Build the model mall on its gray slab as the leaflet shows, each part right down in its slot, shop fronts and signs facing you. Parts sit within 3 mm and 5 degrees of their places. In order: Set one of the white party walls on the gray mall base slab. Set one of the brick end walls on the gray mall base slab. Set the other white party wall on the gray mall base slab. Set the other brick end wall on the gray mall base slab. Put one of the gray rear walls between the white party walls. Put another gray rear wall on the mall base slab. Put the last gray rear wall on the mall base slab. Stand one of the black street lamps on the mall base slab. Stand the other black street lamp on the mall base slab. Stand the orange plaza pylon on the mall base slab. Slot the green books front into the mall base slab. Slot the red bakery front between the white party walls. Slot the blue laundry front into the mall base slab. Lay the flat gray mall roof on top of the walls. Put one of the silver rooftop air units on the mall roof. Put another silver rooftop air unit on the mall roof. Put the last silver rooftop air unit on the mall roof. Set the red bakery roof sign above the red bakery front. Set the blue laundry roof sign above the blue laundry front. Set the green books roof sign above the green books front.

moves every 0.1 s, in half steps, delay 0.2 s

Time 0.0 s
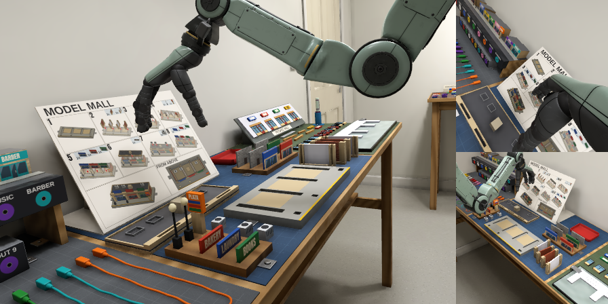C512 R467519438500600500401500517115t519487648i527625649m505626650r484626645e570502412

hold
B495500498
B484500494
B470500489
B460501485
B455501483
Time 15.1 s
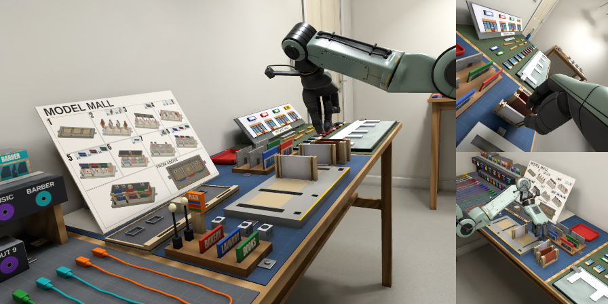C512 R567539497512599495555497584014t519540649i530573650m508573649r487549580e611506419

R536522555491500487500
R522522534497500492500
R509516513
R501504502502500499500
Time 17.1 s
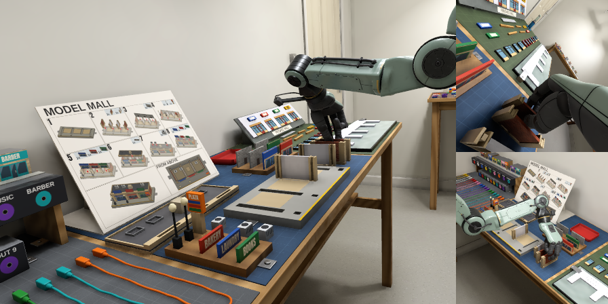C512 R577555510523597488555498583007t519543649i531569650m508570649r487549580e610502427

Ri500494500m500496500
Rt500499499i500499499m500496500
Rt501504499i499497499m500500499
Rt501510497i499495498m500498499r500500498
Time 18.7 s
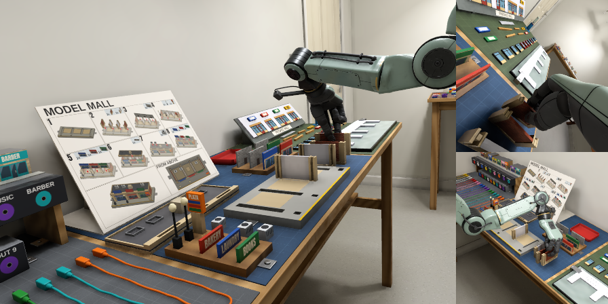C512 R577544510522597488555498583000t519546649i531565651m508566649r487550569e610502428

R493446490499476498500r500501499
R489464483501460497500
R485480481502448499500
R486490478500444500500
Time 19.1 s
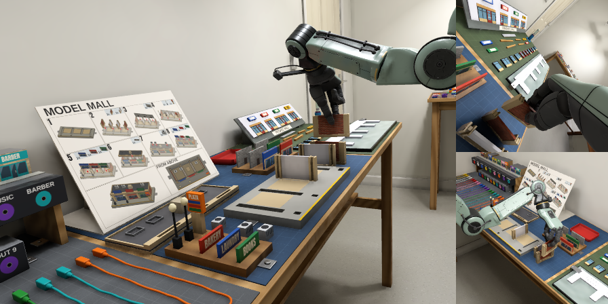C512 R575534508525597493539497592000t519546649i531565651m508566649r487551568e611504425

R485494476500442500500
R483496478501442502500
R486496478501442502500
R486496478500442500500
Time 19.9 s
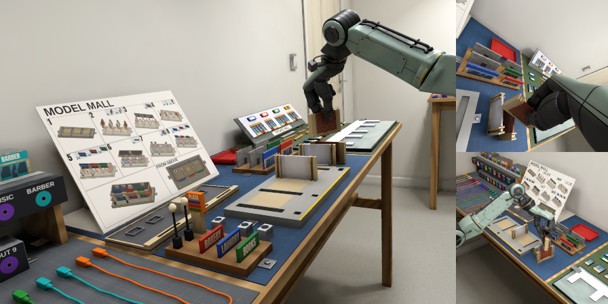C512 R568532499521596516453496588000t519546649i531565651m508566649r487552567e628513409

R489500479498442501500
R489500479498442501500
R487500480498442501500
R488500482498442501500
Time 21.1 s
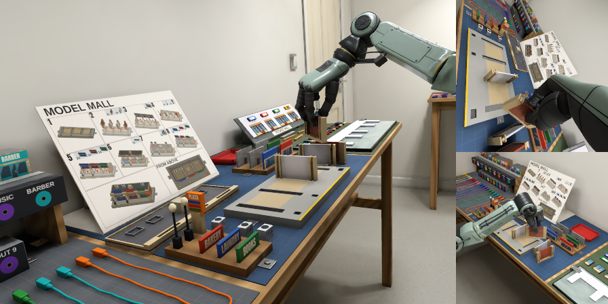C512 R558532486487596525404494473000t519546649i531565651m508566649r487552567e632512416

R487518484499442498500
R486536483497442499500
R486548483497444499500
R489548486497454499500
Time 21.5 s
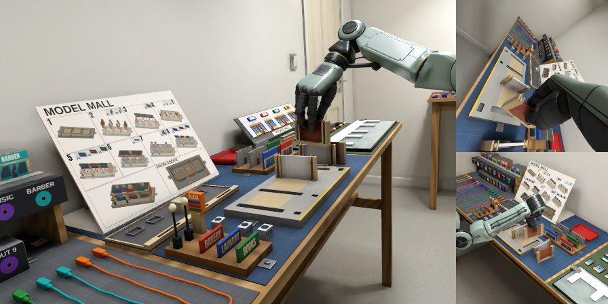C512 R554537482478596517425495434000t519546649i531564650m508566649r487552567e627508425

R492540491500466500500
R497526495500482500500
R499514498500494500500
hold
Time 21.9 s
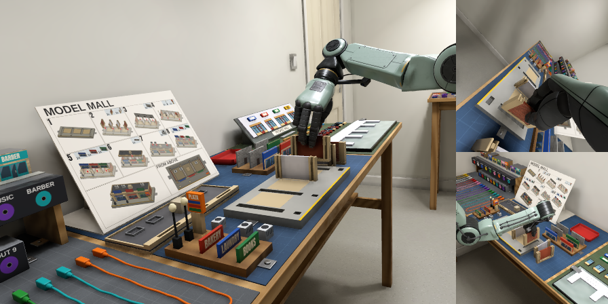C512 R552546480475596510445494416000t519546649i531564650m508566649r487552567e623505430

hold
hold
R499500498499504498500
R497500499498510497500
R497502499498510497500
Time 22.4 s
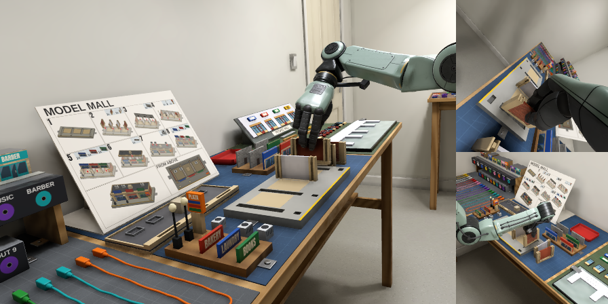C512 R552547480475596510446494416000t519546649i531564650m508566649r487552567e623505430

R497502499499506498500
R497508499
R500514500
R500516500
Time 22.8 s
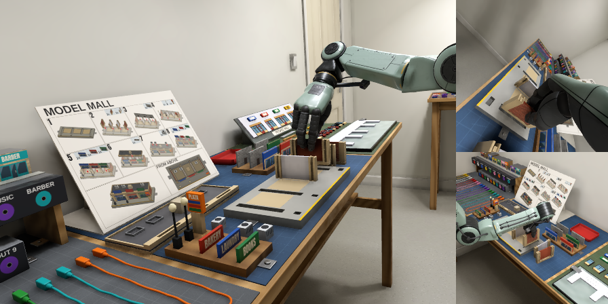C512 R552547480477597510441494420000t519546649i531564650m508566649r487552567e623506429

R500516500
R500514500
R502514499
R502510499
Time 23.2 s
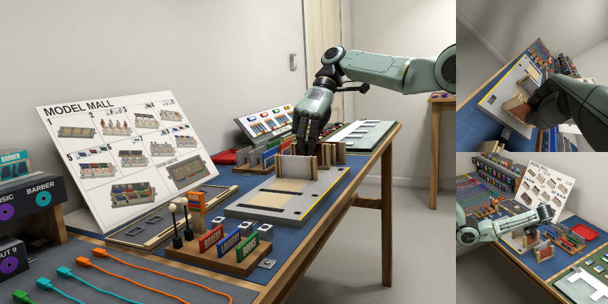C512 R551551480477597510441494420000t519546649i531564650m508566649r487552567e623506429

hold
R500500500
hold
Rt501510497i499494498m500496498
Rt500503499i500498499m500499499
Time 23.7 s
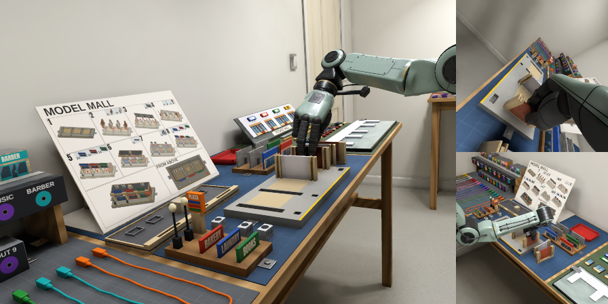C512 R552553480477597510441494420002t518545649i531565651m508567649r487552567e623506429

Rt500499500i500501500m500501500
hold
Rt500499500i499501500m500501500
Ri500501500m500501500
Rt500497500i500503500m500503500
Rt501494500i500507500m500506500r500499503
Rt501496499r500499506
R500500500t501498500m500502501r500499506
R500498500i500501499m500499500r500499507
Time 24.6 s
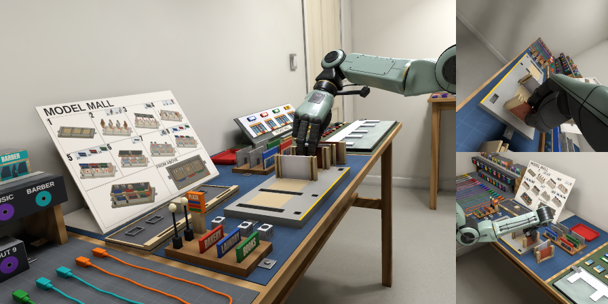C512 R552553480477597510441494420012t519540649i530571651m508572649r487551569e623506429

R500482500m500499500r500499506
R501464502r500498505
R504452507501498502500r500499503
R511450517503498505500
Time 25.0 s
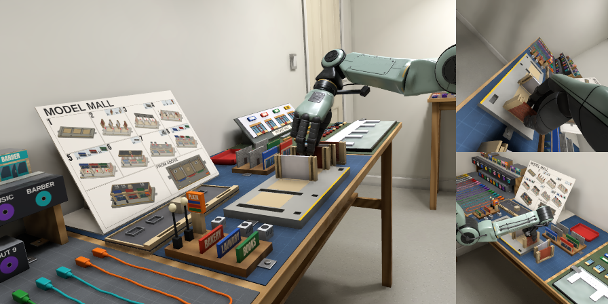C512 R552550480477597510441494420014t519540649i530573650m508573650r487549578e623506429

R523464535508494509500
R534482552513492513500
R538498559514490515500
R536512555513492513500
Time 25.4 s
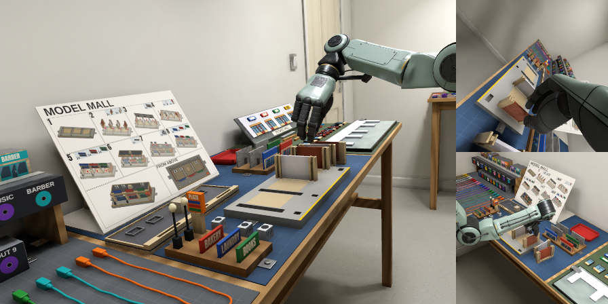C512 R555541485472595514444495417014t519540649i530573650m508573650r487548580e625505432

R524518537508494509500
R513518516505496504500
R504510507
R500504500
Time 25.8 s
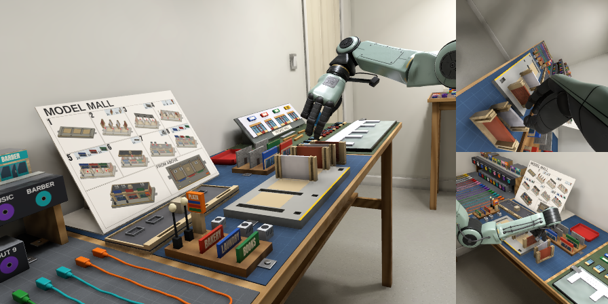C512 R561543496462591519449497414014t519540649i530573650m508573650r487548580e627504436

hold
hold
R498510501
R498522504
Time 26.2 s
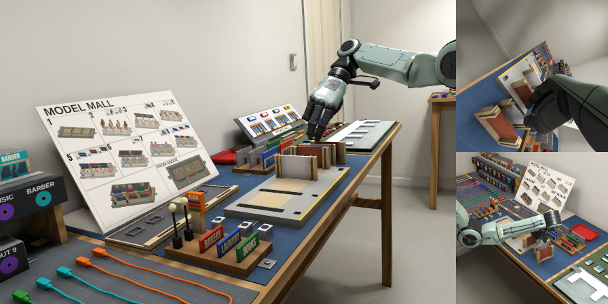C512 R561544496462591520449498414014t519540649i530573650m508573650r487548580e627504435

R499532503
R498536501
R500534500
R500528500
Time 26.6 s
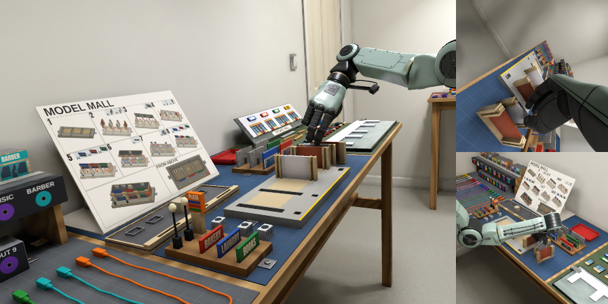C512 R561550497463591520449497414014t519540649i530573650m508573650r487548580e627504435

R502516499
hold
hold
Rt500503500m500499500
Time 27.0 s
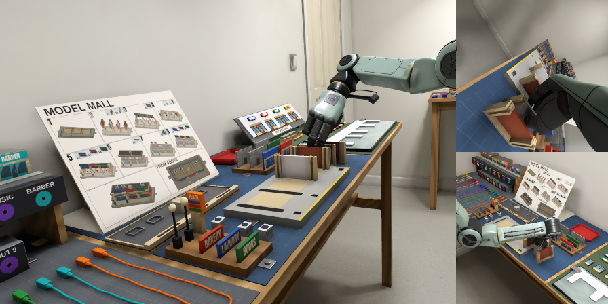C512 R561554497462591520449498414014t519540649i530573650m508573650r487548580e628504435

Rt500506500i500496500m500495500
hold
Rt500506500m500495500
Rt500505500i500496500m500495500
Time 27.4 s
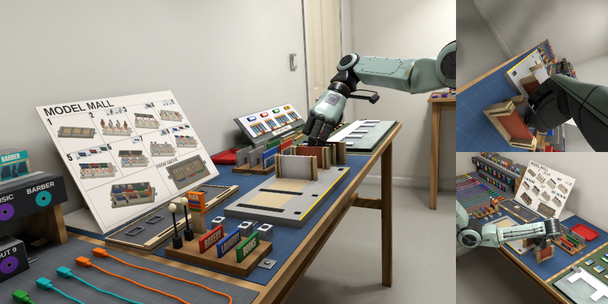C512 R561554497463591520449498414006t519544649i530570650m508569650r487548580e628504435

Rt500501500m501500500
Ri500496500
Rt500506499i500499500m500497499
Rt501511497i500498499m499494498r500500498
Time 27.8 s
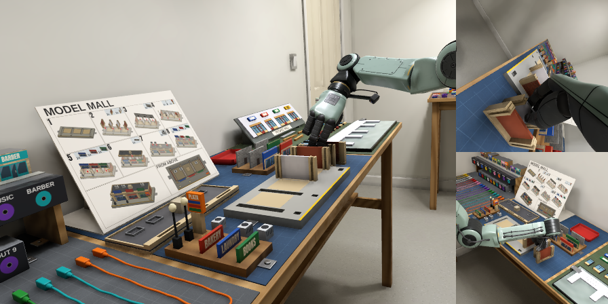C512 R561554496463591520449498414003t519545649i531567650m509568650r487548580e628504435

Rt502516495i499496498m499493497r500500496
Ri499494498m499492497
Rr500500496
Rr500500497
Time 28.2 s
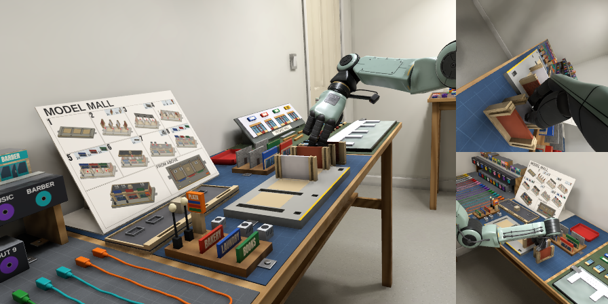C512 R561554497463591520449498414000t519548649i531568650m508567650r487549576e628504435

Rr500500497
Rr500501497
R500496500
R499480498t501514495r500501497
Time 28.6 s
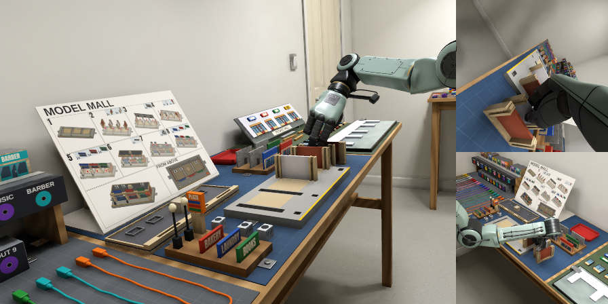C512 R561554497463591520449498414000t519548649i531567650m508566650r487549572e628504435

R497458495
R490434485r500501497
R484418475
R474416460498502501500
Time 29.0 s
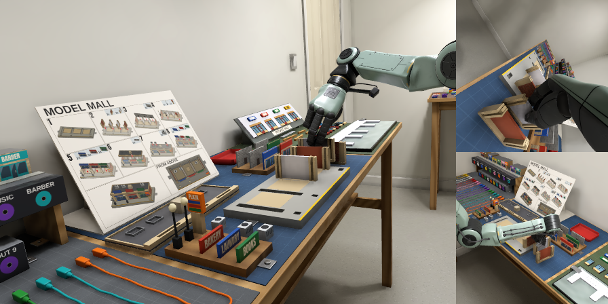C512 R560546495463591520449498414000t519547649i531567650m508566650r487550569e627504435

R465426446r500501499
R458446432
R451466420
R445484412498500501500
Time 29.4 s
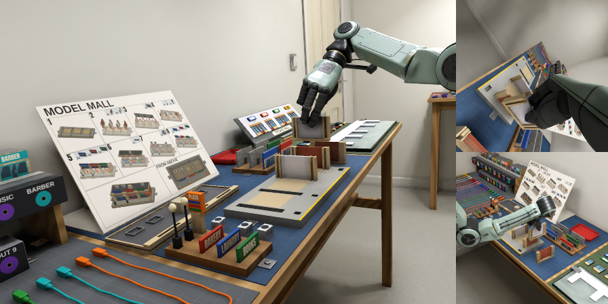C512 R553530484463591520448497415000t519547649i531567650m508566650r487551567e625506430

R444492410
R446500409498502504500
R446506409
R446520413
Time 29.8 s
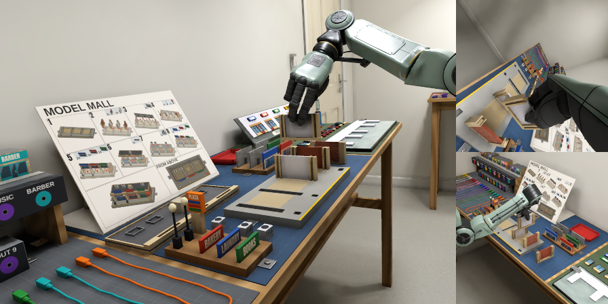C512 R541528464462591520447497415000t519547649i531567650m508566650r487551567e623509419

R451536420498500501500
R455554427
R459562433
R468560447497500502500
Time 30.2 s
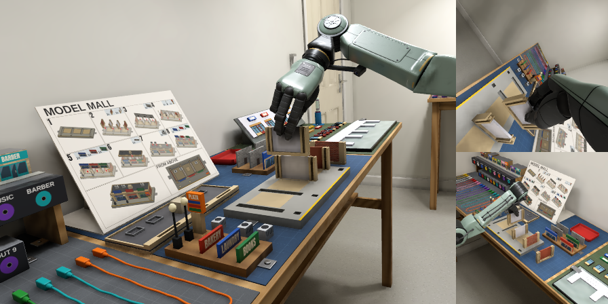C512 R530535446462591520447496416000t519547649i531567650m508566650r487551567e624512410

R476548463
R488532482499500503500
R496518493
hold
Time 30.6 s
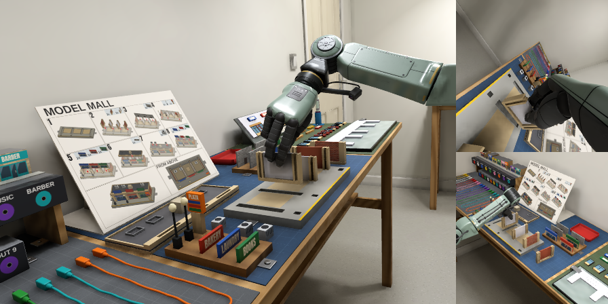C512 R524546437462590519446495416000t519547649i531567650m508566650r487551567e626513405

hold
hold
R503502501502496499500
R503502501502492499500
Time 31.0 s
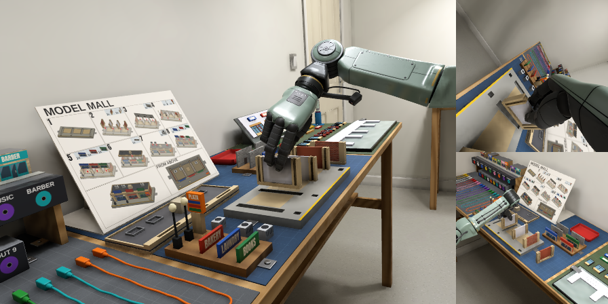C512 R524546437461590519447495416000t519547649i531567650m508566650r487551567e626513405

R500502500502494499500
R498502501502496499500
R500508500
R500512500
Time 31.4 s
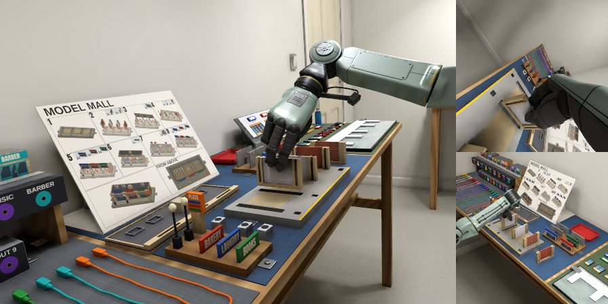C512 R524547437461590518450496413000t519547649i531567650m508566650r487551567e625513406

R500516500t500513495i498493497m500493496
R500516500
R500516500
R500514500
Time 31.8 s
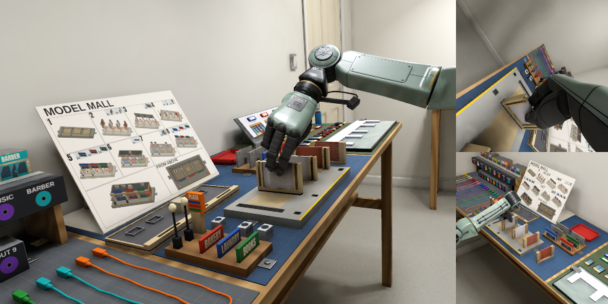C512 R524550437461590518451496413000t519547649i530566650m508566650r487551567e625513405

hold
R502502499
hold
hold
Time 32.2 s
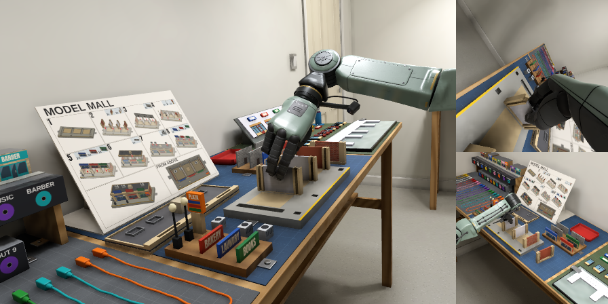C512 R524552437461590518451496413000t519547649i530566649m509566650r487551567e626513405

R500502500t501510497i500496499m499495498
Rt500504499i500499499m500498499
Rt500499500i500501500m500501500
hold
Rt500499500i500501500m500501500
Rt500499500m500501500
Rt500497500i500503500m500503500
Rt500494500i500506500m500505500r500499503
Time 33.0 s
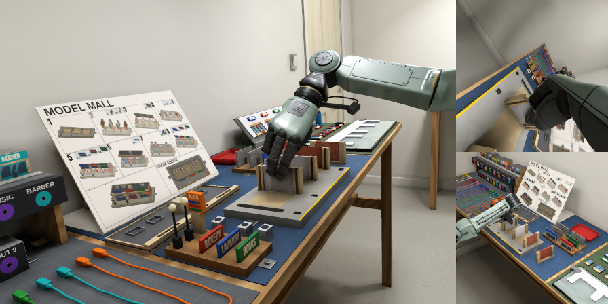C512 R524552437461590518451496413004t519545649i530569650m509568650r487551567e626513405

Rt501495500r500497507
Rr500498509
R500496500i500500501r500498507
R500480500i500498501r500500505
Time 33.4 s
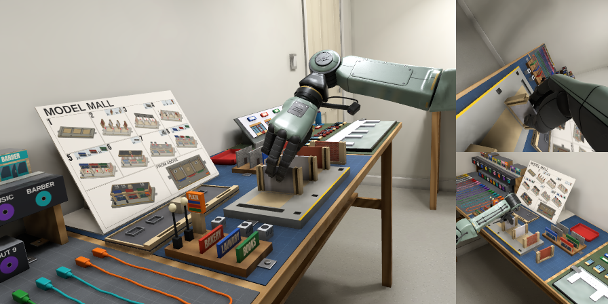C512 R524552437461590518451496413014t519540649i530574649m509572650r487549572e626513405

R501460502i500498500r500500503
R507446510
R513444520r500500501
R529456541500502500500
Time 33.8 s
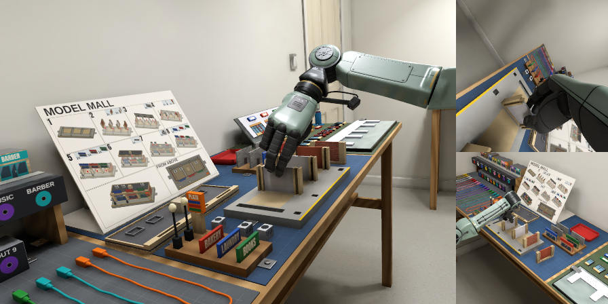C512 R525546437461590518451496413014t520539649i530572650m509573650r487549579e625513406

R543472563500504500500
R553484575499506498500
R558490582499506498500
R559494583502506499500
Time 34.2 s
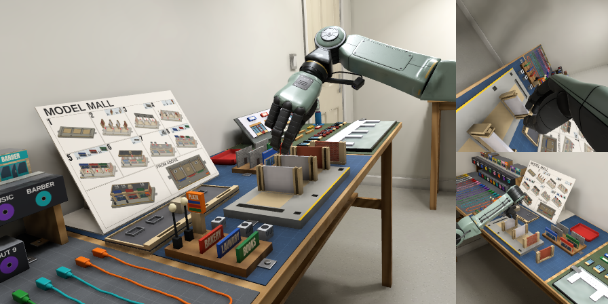C512 R532538448461590519449496414014t520539649i530572650m509573650r487549579e625512411

R559498583502506499500
R559502583501506497500
R560504585501506497500
R560506585502506499500
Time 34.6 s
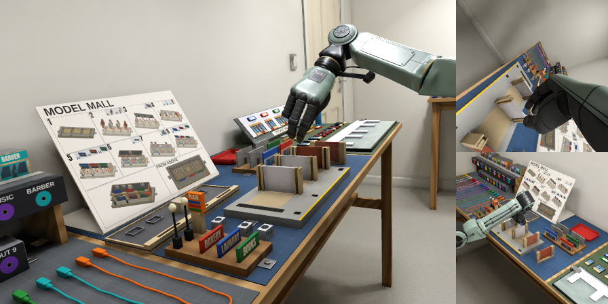C512 R545537466462590521445496416014t520539649i530572650m509573650r487549579e627511418

R560508582502506499500
R559510583502508499500
R558514582
R553518575501506497500
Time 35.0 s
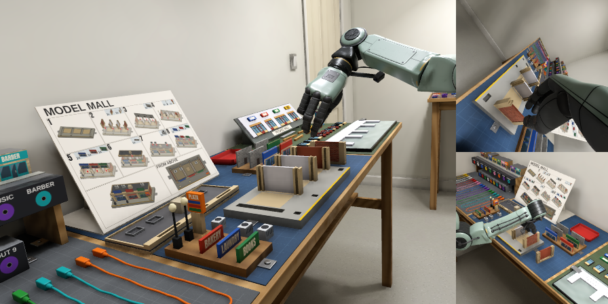C512 R559538485463590522442496419014t520539649i530572650m509573650r487549579e630508426

R546520563
R530520543502504499500
R515518524
R507512507
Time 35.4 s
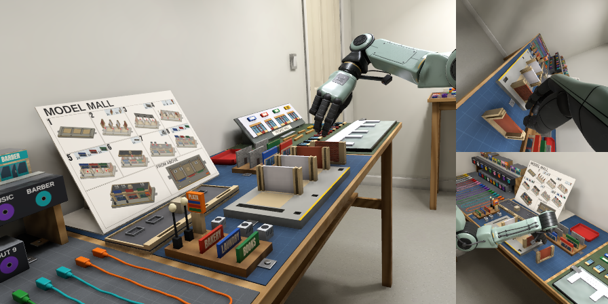C512 R570542501464590524438496421014t520539649i530572650m509573650r487549579e632505434

hold
R500500500
hold
R500502500
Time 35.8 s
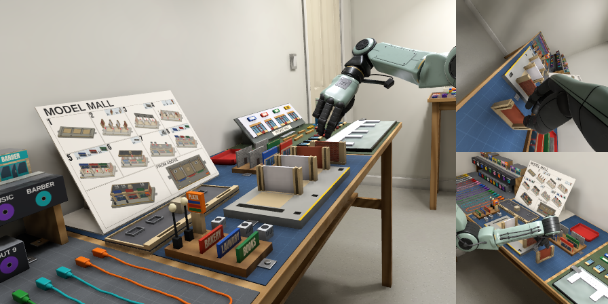C512 R571544502465590524438497422014t520539649i530572650m509573650r487549579e632505435

R497510499
R497520499
R497532499
R498538501
R498534501502500499500
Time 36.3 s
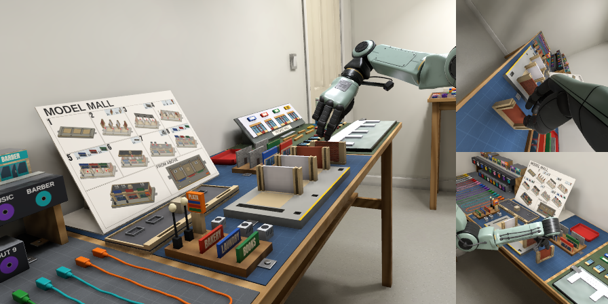C512 R571547502465590524438497422014t520539649i530572650m509573650r487549579e632505434

R500526500
R502516499
hold
hold
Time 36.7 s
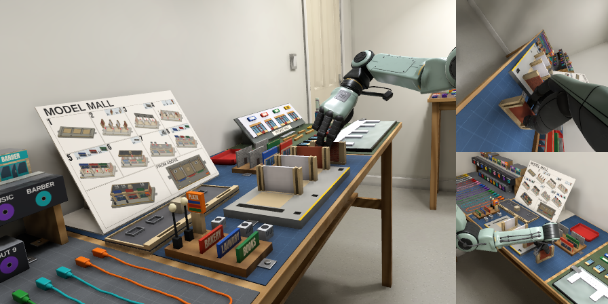C512 R570554503465591525438498422014t520539649i530572650m509573650r487549579e632505434

Rt500503500i500499500m500498500
Rt500506500i500496500m500495500
Rt500506500m500495500
Rt500506500i500495500m500494500
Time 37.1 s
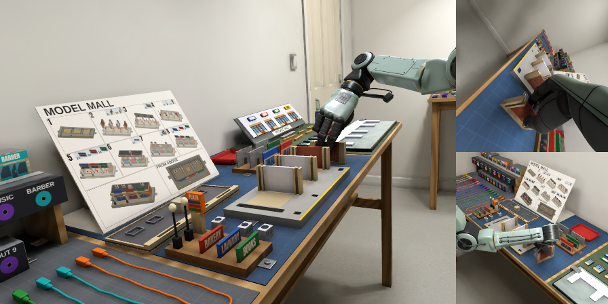C512 R571554502465590525438498422010t520542649i530571650m509571650r487549579e632506434

Rt500506500i500495500m500494500
Rt500501500i500495500m500499500
Rt500504499i500499500m499498499
Rt501509496i500498498m499496497r500500499
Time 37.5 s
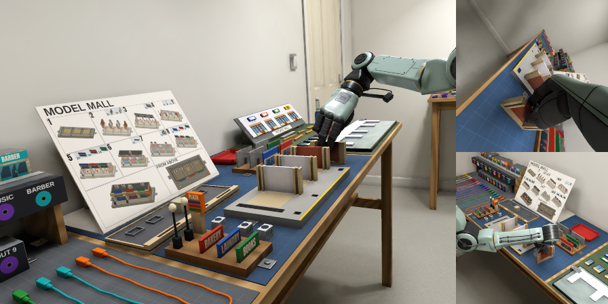C512 R571554502465590525438498422002t520545650i531566651m509566651r487549579e632506434

Rt501515495i499496498m499493497r500500496
Rt501515495i499494498m499493497
Rr500500496
Rr500500497
